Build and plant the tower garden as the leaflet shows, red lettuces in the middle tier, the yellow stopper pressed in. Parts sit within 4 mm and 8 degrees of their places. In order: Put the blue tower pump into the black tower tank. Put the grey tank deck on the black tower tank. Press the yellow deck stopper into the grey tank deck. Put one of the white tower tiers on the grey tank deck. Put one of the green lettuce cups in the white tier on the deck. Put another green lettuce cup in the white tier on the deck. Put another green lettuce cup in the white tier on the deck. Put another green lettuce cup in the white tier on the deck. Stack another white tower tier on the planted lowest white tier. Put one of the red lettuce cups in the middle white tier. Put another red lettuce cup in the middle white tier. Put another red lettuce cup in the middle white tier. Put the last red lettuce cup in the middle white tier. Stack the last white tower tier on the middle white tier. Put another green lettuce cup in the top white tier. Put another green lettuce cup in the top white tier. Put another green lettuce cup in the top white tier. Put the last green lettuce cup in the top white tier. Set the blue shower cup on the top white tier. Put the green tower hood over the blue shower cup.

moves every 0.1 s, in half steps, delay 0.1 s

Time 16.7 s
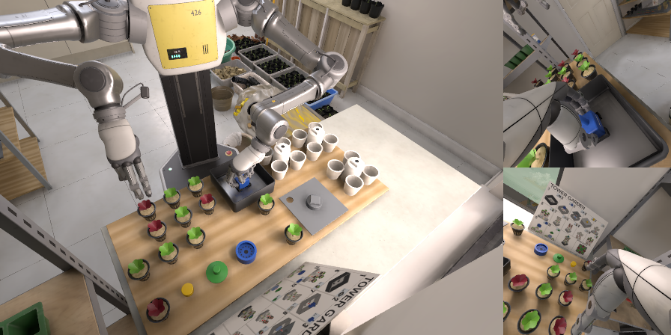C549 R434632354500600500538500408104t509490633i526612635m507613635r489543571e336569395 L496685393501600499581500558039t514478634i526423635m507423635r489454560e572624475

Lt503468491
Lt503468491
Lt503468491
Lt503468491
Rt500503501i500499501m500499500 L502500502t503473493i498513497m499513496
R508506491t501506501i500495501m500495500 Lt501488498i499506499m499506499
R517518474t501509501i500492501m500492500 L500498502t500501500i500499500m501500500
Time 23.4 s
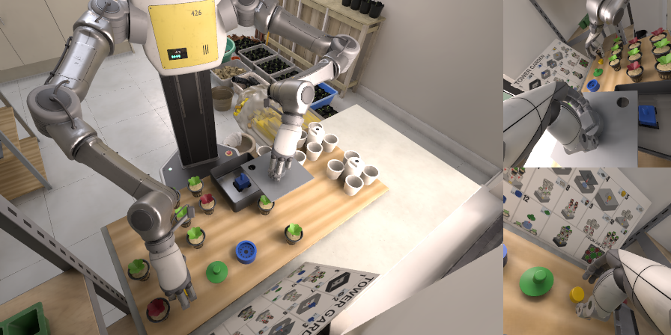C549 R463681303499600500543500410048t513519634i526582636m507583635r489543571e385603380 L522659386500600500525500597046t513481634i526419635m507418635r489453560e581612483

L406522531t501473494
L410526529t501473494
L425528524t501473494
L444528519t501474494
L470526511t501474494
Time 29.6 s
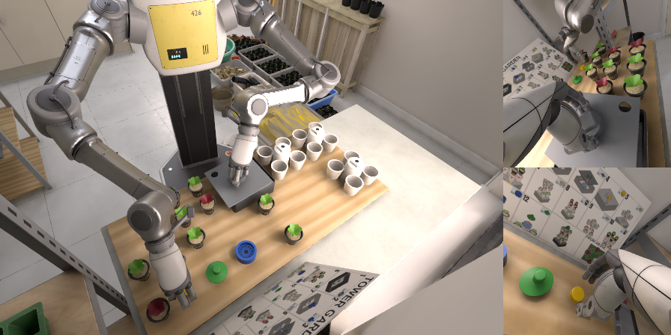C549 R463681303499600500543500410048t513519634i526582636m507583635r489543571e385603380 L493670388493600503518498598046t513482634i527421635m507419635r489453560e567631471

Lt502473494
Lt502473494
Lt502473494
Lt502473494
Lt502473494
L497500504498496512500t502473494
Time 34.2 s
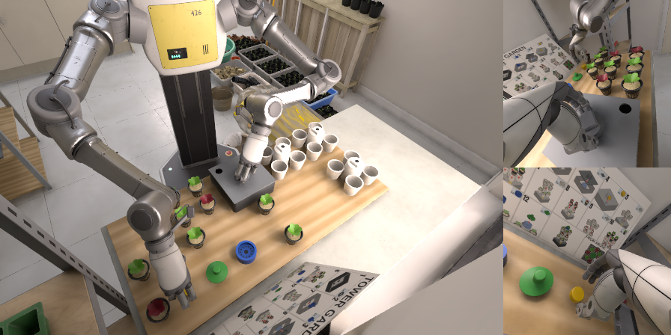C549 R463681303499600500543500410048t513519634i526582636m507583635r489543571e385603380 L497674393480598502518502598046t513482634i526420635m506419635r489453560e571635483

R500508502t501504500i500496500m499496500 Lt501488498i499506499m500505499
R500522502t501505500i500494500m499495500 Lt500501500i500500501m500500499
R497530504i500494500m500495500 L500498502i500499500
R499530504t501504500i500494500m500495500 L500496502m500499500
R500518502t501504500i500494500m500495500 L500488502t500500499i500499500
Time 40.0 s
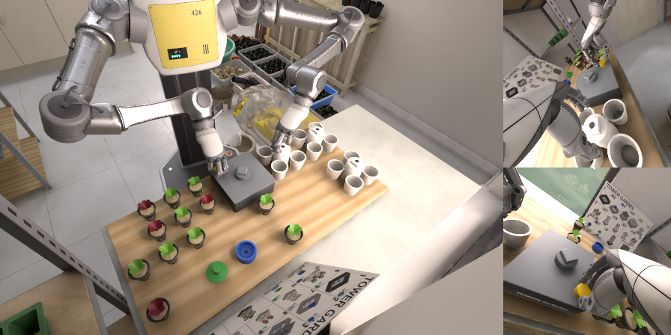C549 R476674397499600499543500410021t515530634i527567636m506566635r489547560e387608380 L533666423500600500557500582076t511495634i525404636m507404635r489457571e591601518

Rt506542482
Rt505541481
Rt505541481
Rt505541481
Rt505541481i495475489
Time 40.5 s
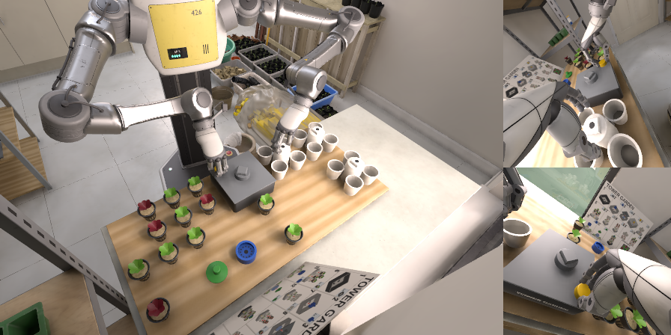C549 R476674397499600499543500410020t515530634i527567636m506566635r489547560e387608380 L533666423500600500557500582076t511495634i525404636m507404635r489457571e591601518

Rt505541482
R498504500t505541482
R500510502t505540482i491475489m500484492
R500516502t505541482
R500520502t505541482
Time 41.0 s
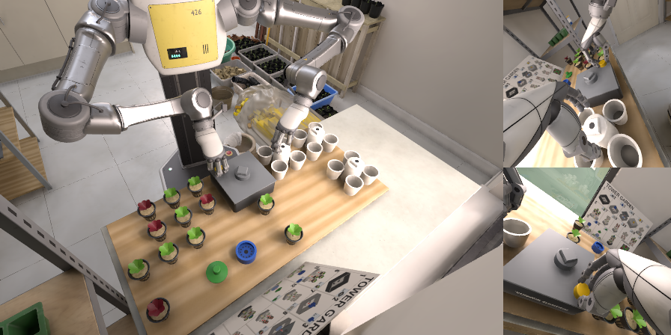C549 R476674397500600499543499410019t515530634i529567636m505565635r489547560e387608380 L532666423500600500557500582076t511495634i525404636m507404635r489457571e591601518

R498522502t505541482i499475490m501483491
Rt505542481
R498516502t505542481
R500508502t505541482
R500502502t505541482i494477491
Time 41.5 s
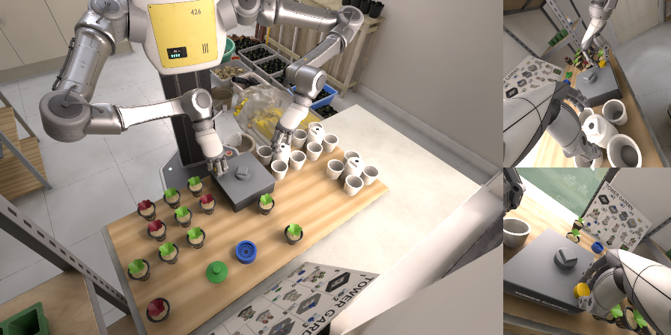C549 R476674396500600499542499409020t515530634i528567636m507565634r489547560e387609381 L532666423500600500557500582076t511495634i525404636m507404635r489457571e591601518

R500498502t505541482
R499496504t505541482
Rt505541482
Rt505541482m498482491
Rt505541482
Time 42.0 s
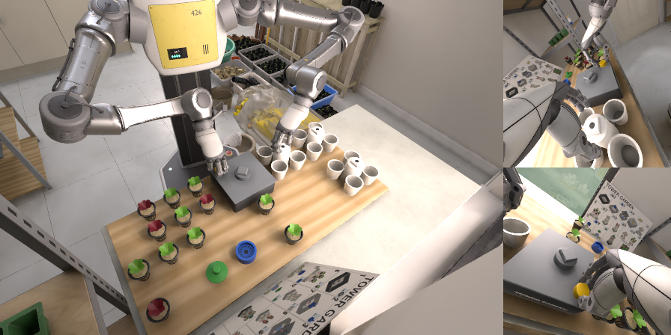C549 R476674396499600499542500409020t515530634i529568636m507566635r489547560e387608380 L533666423500600500557500582076t511495634i525404636m507404635r489457571e591601518

Rt505539483i493477491 Lt500499500
Rt502520494i496489496m501493496 L498512502t501496500i500503500m500504500
R502500502t500499500i501499500m502502501 L498530500t501495500i500504500m500505500
Ri501500500m502503501 L498540500t501495500i500504500m500505500
Rt500499500i501500500 L498538502t501495500i500505500m500505500
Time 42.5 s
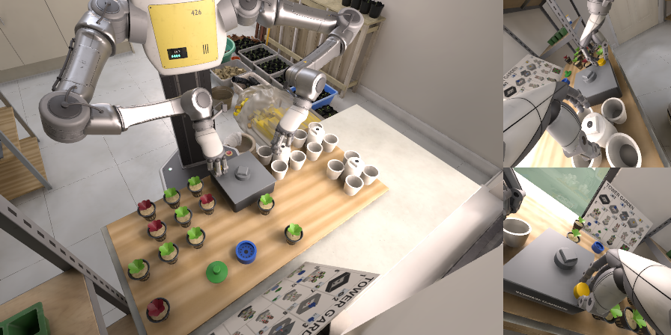C549 R476674397499600499543500409021t515530634i528569636m505564634r489547560e387608381 L533669423500600500557500582070t512492634i525406636m507407635r489457571e591603518

R500490502m501502500 L498526502t501495500i500504500m500505500
R500480502t500499500i500501500m501502500 L500510502t501495500i500505500m500505500
R498468502500502500500t499496499i500505499m501506499r500499501 Lt501496500i500505500m500505500
R498460502500504500500t499493500i498509499m501511500r500498505 Lt500501500i500505500m501500500
R490464496500510498500t499492500i498510499m500512500r500497507 Lt500501500i500501500
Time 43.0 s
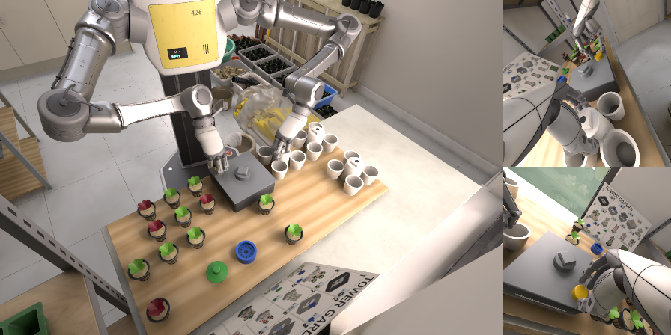C549 R476670397499600499542500409027t515527634i529571636m506569635r489547560e387606380 L533675423500600500557500582058t513487634i525413636m506413636r489457571e590607518

R480474488500516500500t499492500i498510500m500511501r500497507 Lt500495500i500501500m500502500
R467482482500524500500t499492500i498510500m500510500r500499506 Lt501489500i500502500m499505499r500500497
R457486477500530500500t498490500i499510500m500510500r500500504e474492498 Lt501486499i500504500m499506499
R452490472500532500500t498490500i499510500m500511500e472492499 L496490501t501488499i500505500r500500497
R450492469500534500500t499491500i500509500m500510500e471498501 L496478499t501488499i499507499m500507499r500500497
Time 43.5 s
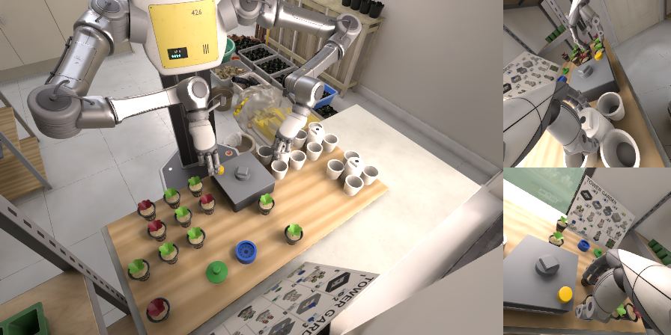C549 R470664393500600500525500403057t513514634i526587636m507587635r489543570e384603380 L533675423500600500557500582056t513485634i526413636m506413635r489456569e590607518

R450498473500532500500t499495500r500500501e473504504 L494458497t501488499r500500497
R454502474500530500500m500503500e475506504 L490436496t500488499r500500497
R465510480500524500500e483508503 L478418486t500488499r500499497
R478520488500518500500e493514503 L462414471t500488499r500499497
R489528496500510500500e501520504 L446422458t500487499i500505500r500499497
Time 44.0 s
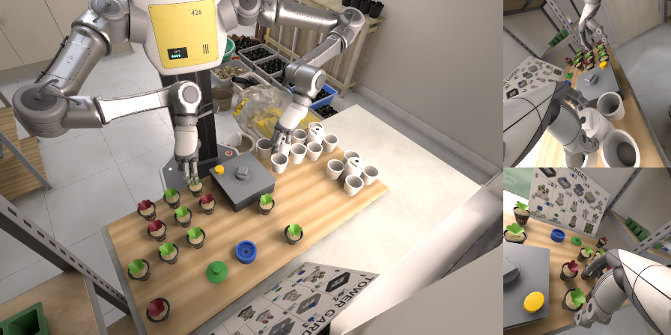C549 R459664385501600500497500400074t511505634i526596636m507596635r489543571e376604380 L531662421500600499556500583055t513486634i525414635m506414636r489456564e591601516

R496532499500504500500e503522505 L433436450t500487499
R498524500e504514503 L426450445t500487499r500499498
L421462442t500488498i499506499
L419474440t500488498r500498499
L421484440t500488498
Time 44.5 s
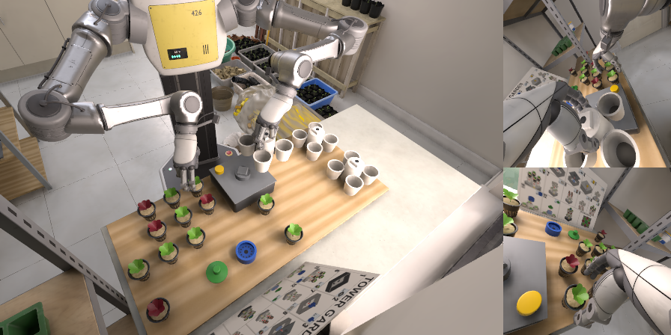C549 R457670384500600500492500400074t511505634i526596636m507596635r489543571e376608381 L513647407500600500557500582055t513485634i526414636m507413636r489455561e587601493

L429494449t500487499
L444502460t500487499
L466512476t500488499
L485520491t500488499
L496518501t500488499
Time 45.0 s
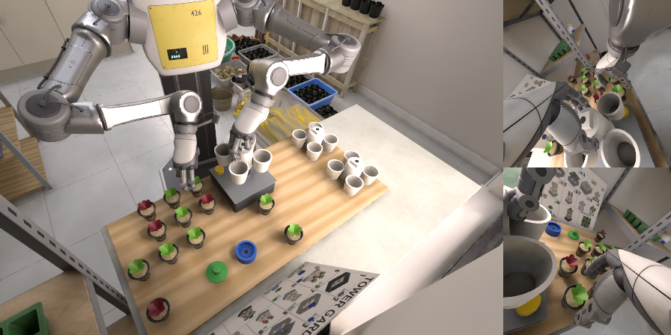C549 R457670384501600500492500400074t511505634i526596636m507596635r489543571e376608381 L497647394500600500557500582055t513485634i525414635m507414636r489453560e577607473

Lt500488499
Lt500487499
Lt500487499
Lt500487499m501506499
L499500504498500498500t500487498
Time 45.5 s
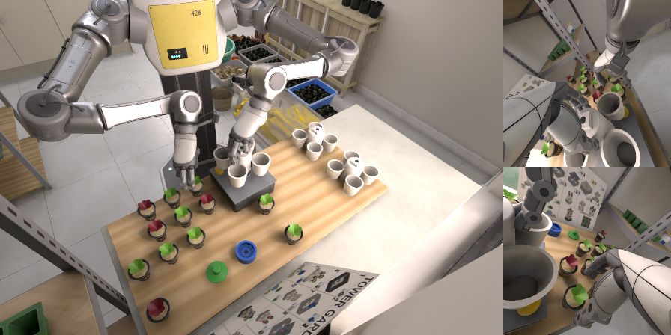C549 R457670384501600500492500400074t511505634i526596636m507596635r489543571e376608381 L496649394500600500557500582055t513485634i525414635m507414636r489453560e577609473

L499504504t499487498
L499508504498500498500t499487498
L500508502t499488499
L500508502t499488499
L500508502t499488499
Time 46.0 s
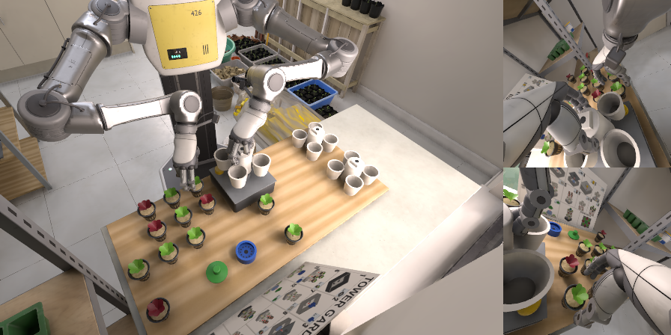C549 R457670384501600500492500400074t511505634i526596636m507596635r489543571e376608381 L496651394502600499557500582055t513486634i526414635m507413636r489453560e577611473

L498508502t499487499
L498508502t499487499
L498508502t499487499
L500508502t499487498
L500506502t499487498
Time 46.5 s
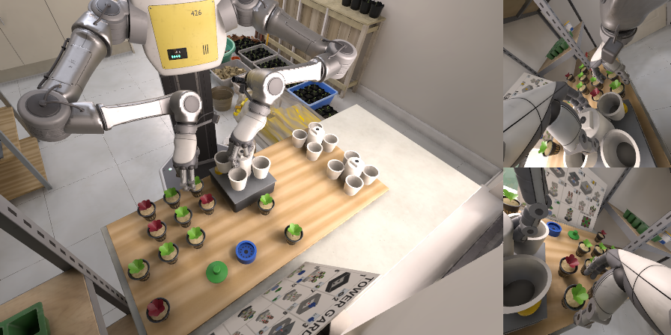C549 R457670384501600500492500400074t511505634i526596636m507596635r489543571e376608381 L496654394502600499557500582055t513486634i526414635m507413636r489453560e576612474

Lt499487498
L498496502t499488499
Lt499488499
Lt499488499
Lt499487499
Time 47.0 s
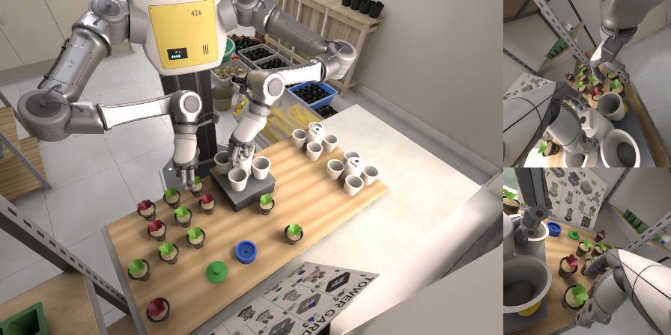C549 R457670384501600500492500400074t511505634i526596636m507596635r489543571e376608381 L496654394502600499557500582055t513486634i526414635m507413636r489453560e576612474

Lt499487499i499505500
Lt499487499
R498508502t501503500i500497500m500496500 Lt500494499i500503500m500503499
R498524502t501505500i500496500m500495500 Lt500501500i500501500m500501500
R500540502i500496500m500495500 L500496502i500500499m500499500
R499550504t501504500i500496500m500495500 Li500499500
R499548504t501504500i500496500m500495500 L500488502t500501500i500498500m500499500
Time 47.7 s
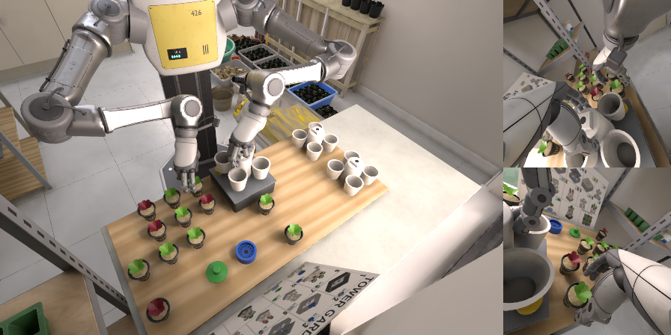C549 R457677384500600500492500400066t512510634i526592636m507591635r489543571e376613382 L496654394502600499557500582058t512488634i526414635m507412636r489453560e576612474

R500538502t501504500i500495500m500495500e503518505 L498476502m500499500
R500524502t501504500i500495500m500495500 L497464504t499505500i500495500m500495500
Rt501504500i500495500m500495500 L499452504r500502505
Rt501504500i500495500m500495500 L511452506t500503500i500496500
Rt501504500i500495500m500495500 L533460508r500501506
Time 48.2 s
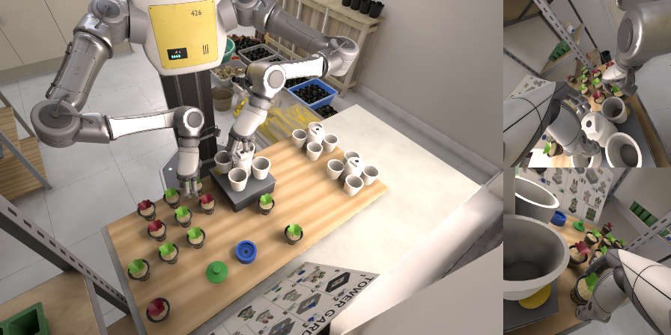C549 R457684385501600500492500400052t513516634i526585636m507583635r489543571e376616383 L497645394501600499557500582068t512492634i526408635m507408636r489454563e578606473

Rt501504500i500494500m500495500 L558476514r500501506
R500498502t501504500i500494500m500495500 L582492520r500501505
Rt501504500i500494500m500495500 L595506524r500501504
Rt500499500i500494500m500501500 L600512523r500501502
Rt500503499i499498499m500499499 L600518523502500500500
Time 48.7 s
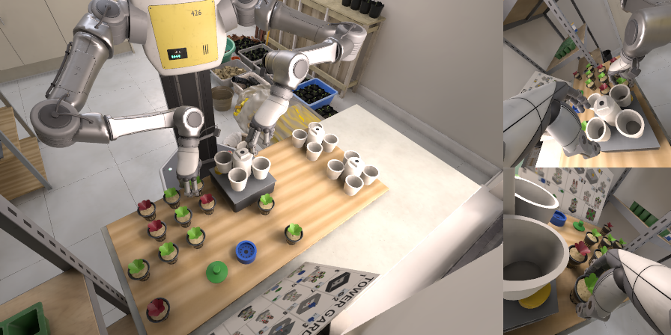C549 R457684385501600500492500400042t513519634i526578636m507578636r489543571e376616383 L514642398501600498557501582068t512492634i526407635m507407636r489456570e585600486

Rt501509499i499497499m500497499r500500498 L598520523
Rt501514498i499496498m500494498r500500497 L598522523
Rt501512499m500495499r500500497 L595526524500500500500
R498490502t501511499i499493499m500494499r500500497 L594526522
R498478502t500511498r500500497 L590526521502500500500
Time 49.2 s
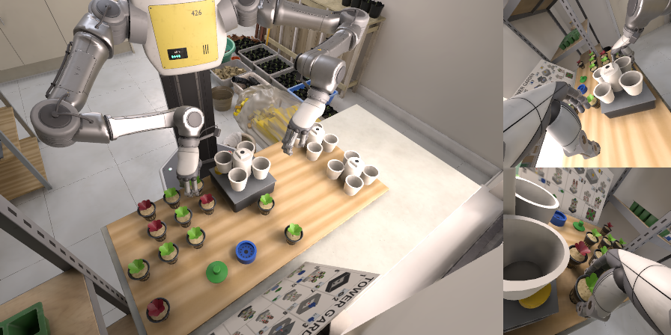C549 R457684385501600500492500400040t514521634i526577635m507577635r489544568e376616383 L544649404500600499557501582068t512492634i526407635m507407636r489457571e591596508

R498456502t500511498r500500497 L576522519e504490527
R500432500500498500500t500511498m500494498r500501497 L557516514e502494514
R502412500500494500500t500511499r500501497 L533508508e501496506
R508400501500490500500t500511499r500501497 L511502504
R518394503500488500500t500511499r500501497e512432488 L500498502
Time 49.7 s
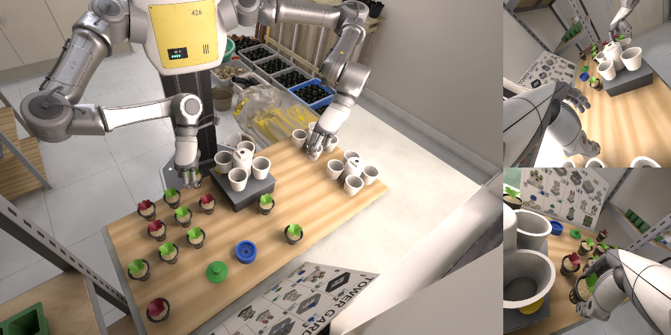C549 R458667385501600500495500400040t514520634i525576636m507577635r489545564e376605380 L560654408500600500557500582068t512492634i526407635m507407636r489457571e591594514

R528394505500486500500t500512498i500494499e524420488
R541400507500486500500t500512498r500501498e539404488
R555408509500488502500t500512498r500501499e552412493
R571420510500488500500t500511498r500501499e565434499
R585440512502486500500t500511498
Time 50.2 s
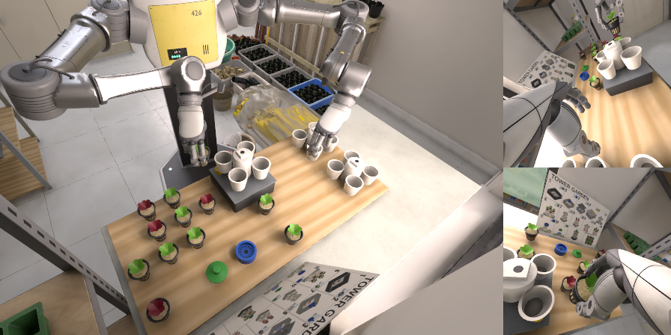C549 R468643386500600500506500400040t514521634i526577636m507577635r489546561e383586378 L560654408500600500557500582068t512492634i526407635m507407636r489457571e591593514

R595458512500486500500t500511498
R601476513498486498500t500511498
R601494515500488498500t500511499
R601510515500488498500t500511499e588510517
R591522513498488498500t500511499e580510520
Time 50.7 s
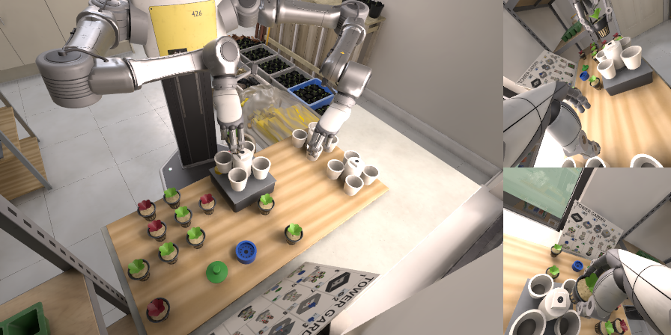C549 R497634390500600501519501402040t514520634i526576636m507577635r489546560e411580381 L560654408500600500557500582068t512492634i526407635m507407636r489457571e591594513

R573530510498490498500t500511498
R548536506498494498500t500511498
R520544501498496498500t500511498
R502552500t500511498
R496554501t500511498
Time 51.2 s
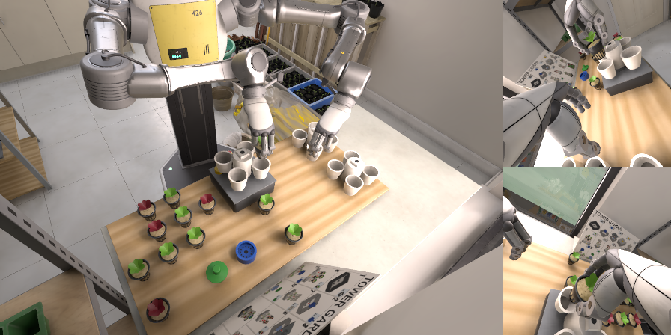C549 R512644391499600500526500404040t514521634i526576636m507577635r489546560e421587384 L560654408500600500557500582068t512492634i526407635m507407636r489457571e591594513

R498550502t500511498
R498542502500500498500t500511499
R498530502t500511499
Rt500511499
Rt500511498
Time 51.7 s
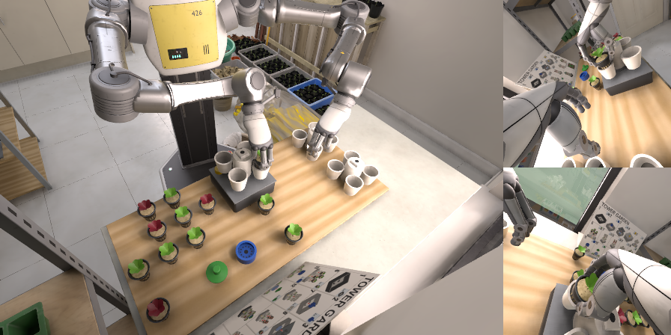C549 R512655391500600500526500404040t514520634i526576636m507577635r489546560e421594384 L560654408500600500557500582068t512492634i526407635m507407636r489457571e591594513

Rt500511498
Rt500511498
Rt500511498
Rt500511498
Rt500511498 L496498501
Rt500511499
Rt500511499
Rt500511499
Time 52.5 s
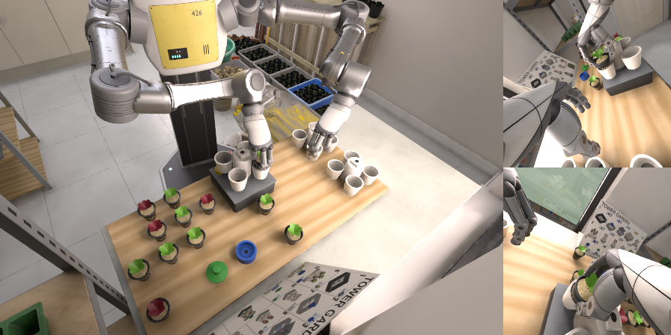C549 R512655391500600500526500404040t514520634i526576636m507577635r489546560e421594384 L560654408500600500557500582068t512492634i526407635m507407636r489457571e591594513

Rt501511498
Rt500509499i499496499m500496499 Lt500502500i500498500m499498500
R498500502t500503500i500499500m500498500 Li500497500m499497500
Rt500499500i500501500m500501500 Lt500502500i500497500
R498500502
Rt500499500i500501500m500501500
Ri500501500m500501500
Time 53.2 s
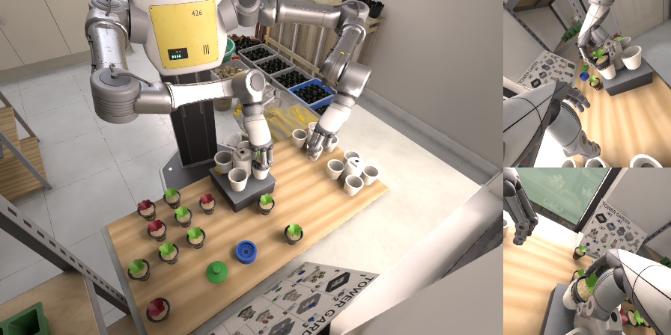C549 R512655391500600500526500404043t513519634i526578636m507578635r489546560e421594384 L560654408500600500557500582073t511494634i526404636m506404636r489457571e591594513

R496494501t500497500i500503500m500503500
R496482501t499494500i500508500m500508500r500499503e502486500
R496468499t499492500i499511500m500510500r500499506e500476498 L494498497
R496450499t499491500i499511500m500511500r500499506e500468498 L478500484
R492438499t499494500r500499506 L461506469
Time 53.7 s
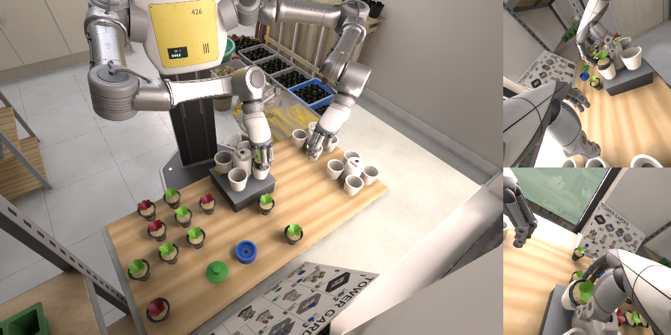C549 R512652391501600500526500404056t512513634i526586636m507586636r489545563e421591384 L560654408500600500557500582073t511494634i526404636m506404636r489457571e591594513

R472438485t500498500r500499505 L444508450
R446456473t500501500r500498504 L428518437
R423474454 L419516429
R408494446e404490480 L417516429
R403508447r500500501 L419518429
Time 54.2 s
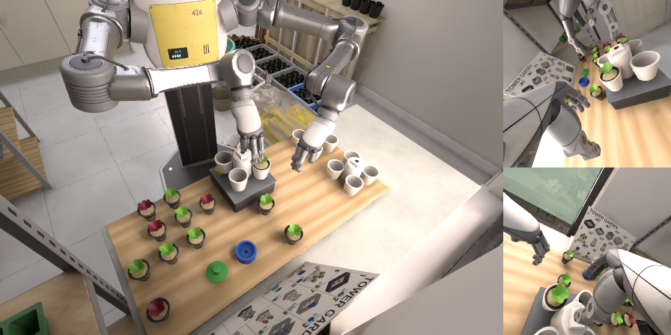C549 R499639384501600500526500404067t512509634i526592636m507593636r489543571e404583379 L542659391500600501557499582073t511494634i526404636m506404636r489457571e586604491

R403514447 L420518432
R405522447 L422520432
R405526447e396508501 L424522434
R406530445 L434522444
R405532447 L452522459
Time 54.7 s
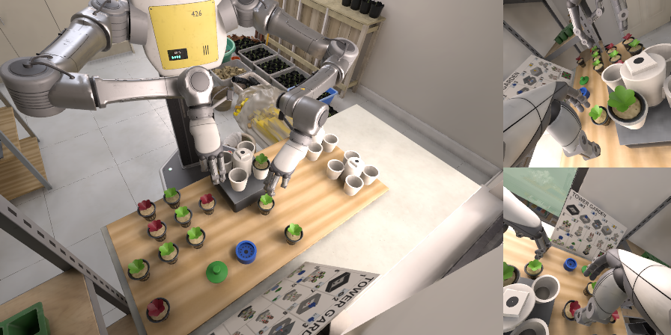C549 R473645369501600500527500404067t512509634i526592636m507593636r489543571e375585379 L521665373500600501557499582073t511494634i526404636m506404636r489457571e574613470

R409532450 L473522479
R417530453e420508519 L491522494
R435524465e441504514 L500514502
R455518476e462502510
R478510488e483504503
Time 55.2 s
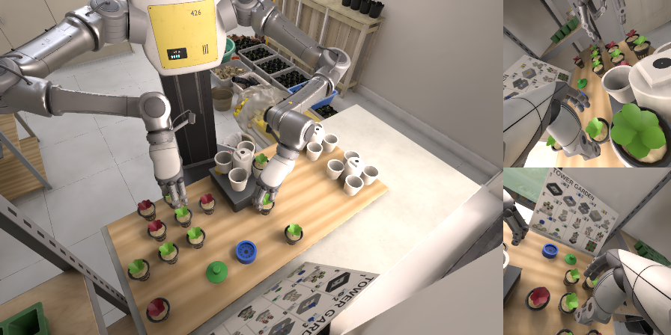C549 R453653357501600501527500404067t512509634i525592636m507593636r489543571e357587383 L516670368500600500557500582073t511494634i526404636m506404636r489457571e571616467

hold
hold
hold
hold
hold
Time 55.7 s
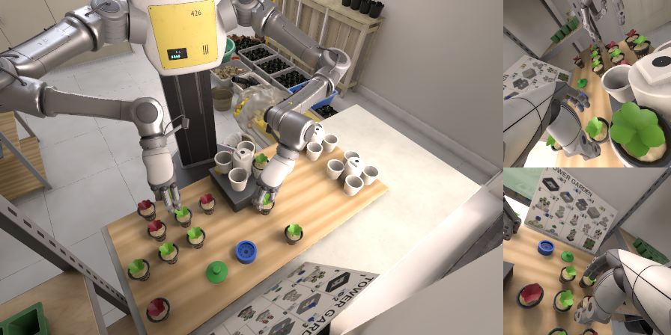C549 R450654355500600500526500404067t512509634i525592636m507593636r489543571e354588384 L516670368500600500557500582073t511494634i526404636m506404636r489457571e571616467

R501498504 L502498502
hold
hold
hold
L499516504t500497500i500503500m500503500
L499534504t501496500i500505500m500505500
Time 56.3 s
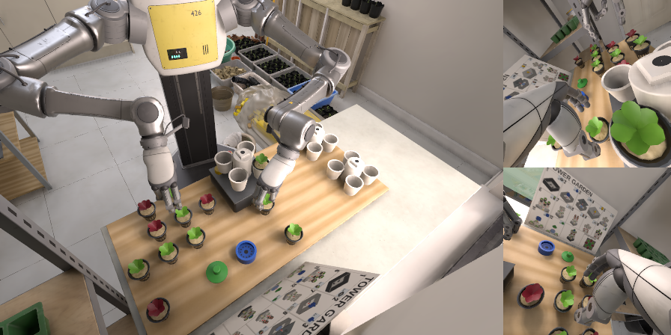C549 R450654355500600500526500404067t512509634i525592636m507593636r489543571e355588384 L517670368500600500557500582073t511494634i526404636m506404636r489457571e571616467

L500548502
L502550502t501496500i500505500m500505500e490522498
L502544502t501496500i500505500m500505500
L499532504t501496500i500505500m500506500
L498516502t501496500i500505500m500506500
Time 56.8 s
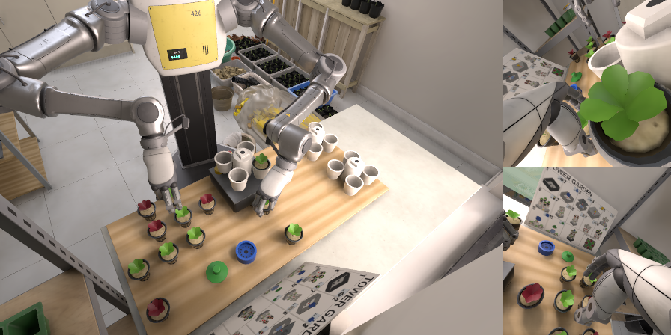C549 R450654355500600500526500404067t512509634i525592636m507593636r489543571e355588384 L517684368500600500557500582058t512487634i526413636m506413636r489457571e569623468

Lt501496500i500505500m500506500
L500498502500502500500t501496500i500505500m500506499
Lt501496500i500505500m500506500
Lt501496500i500505500m500506500
Lt501496500i500505500m500505500
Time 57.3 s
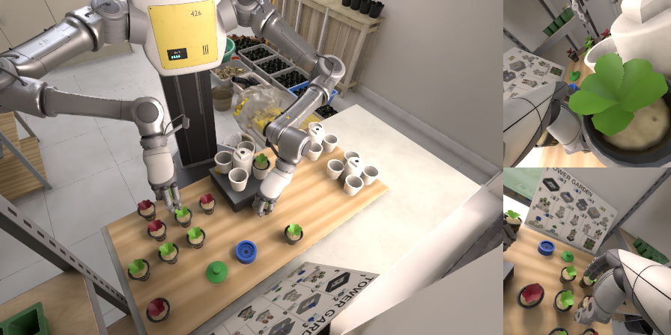C549 R450654355500600500526500404067t512509634i525592636m507593636r489543571e355588384 L517684368500600500558500582045t513482634i526420636m506421636r489457571e568623468

Lt500501500i500505500m500501500
Lt500501500i500506500
Lt500497500i500501500m500502499
L500494502t501491499i499501499m500504498r500500499
L500482502t501486498i499503499m500506498r500500497
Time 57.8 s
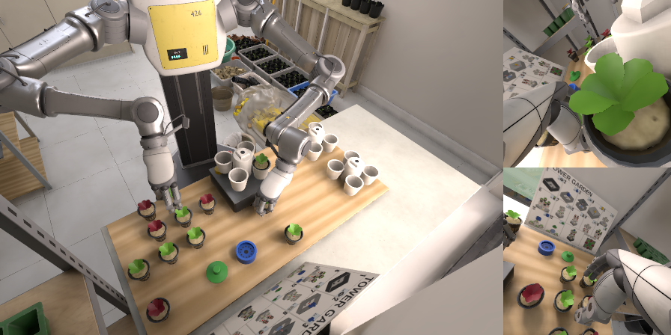C549 R450654355500600500526500404067t512509634i525592636m507593636r489543571e355588384 L517684368500600500558500582041t513481634i526424636m506424635r489457571e569623468

L499466504t501489499
L499440504t501490499i500505499r500500497
L497416504t500490499m500506499r500500497
L493400507t500490499i499506499r500500497
R500498502 L488392512t500489498r500500497
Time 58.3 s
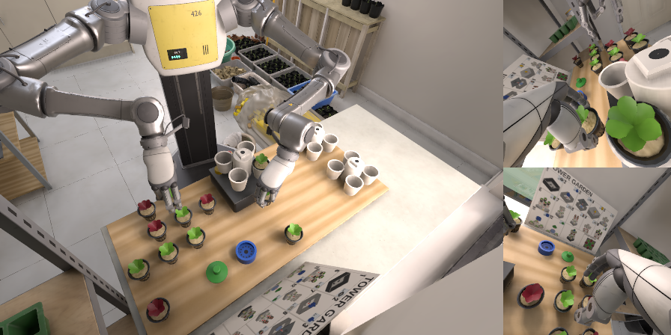C549 R451654355500600500526500404067t512509634i525592636m507593636r489543571e355588384 L517669369500600500557500582039t514479634i526424635m506424635r489457567e571617468

L481390517t500489498m500506498r500499497
L472392524t500489498r500499497e509442493
L459402536t500489498r500499497e507448495
L448414544t500489498e505460497
L434434554t500489498r500499498e501472494
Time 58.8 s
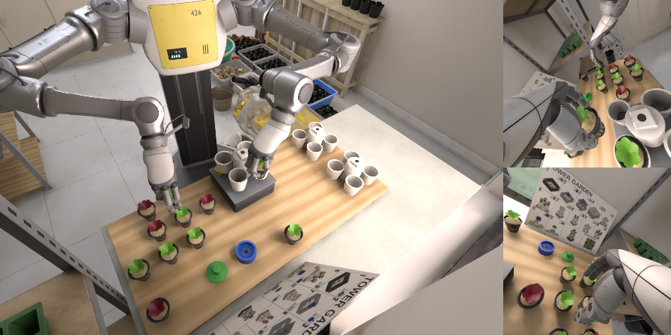C549 R451654355500600500526500404067t512509634i525592636m507593636r489543571e355587384 L507639376501600499557500582039t514479634i525424635m506425635r489455562e575600467

L422458564t500489498e497484491
L415486569t500489498r500498499
L417506569t500489498
L427524561t500489499
L441534547500500502500t500489499
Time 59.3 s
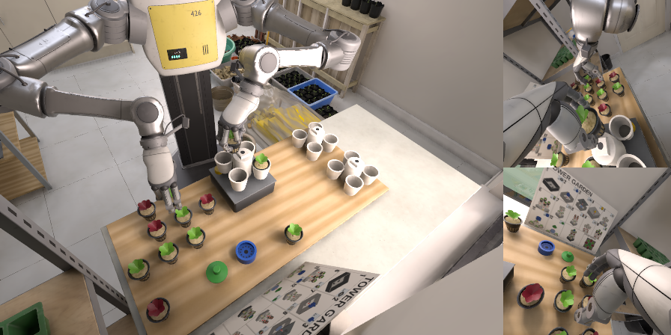C549 R450654355500600501526500404067t512509634i525592636m507593636r489543571e355588384 L488636392501600500557500582039t514479634i525424635m506425635r489453560e573600465

L467542529t500489498
L487548514t500489498
L497554506t500489498
L500554502t500489498
L500548502t500489498
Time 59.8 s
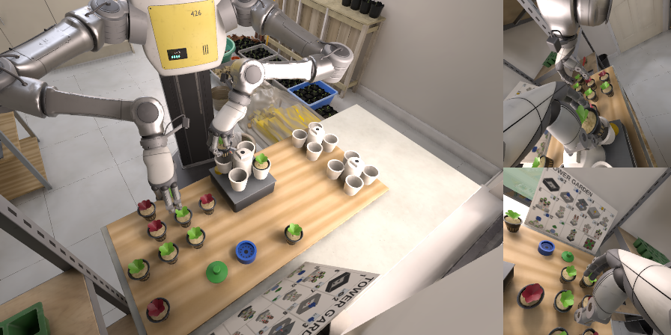C549 R451654355500600500526500404067t512509634i525592636m507593636r489543571e355588384 L481649397500600500557500582039t514479634i525424635m506425635r489453560e571610464

L500538502t500489498
L500520502t500489498
Lt500489498
Lt500489499
Lt500489499i500505499
Lt500492499i500504499m500504499
L502500502t500497500i500501500m500501500
